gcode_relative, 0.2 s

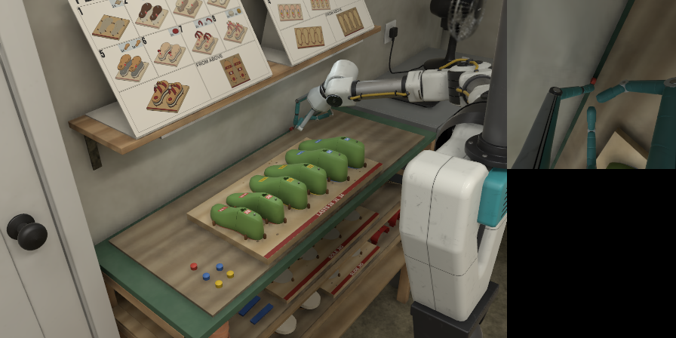R 776 -568 42, 66 -8 -75, -74 9 -67, 9, tips 0 0 199, 14 8 146, -14 8 146. Base. Camera -148 606 785, 59 -61 -53, -74 -67 -5

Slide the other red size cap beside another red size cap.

G91 G1 X1.1 Y-0.2 Z-0.4 A0.0 B0.0 C-0.2 S9.1
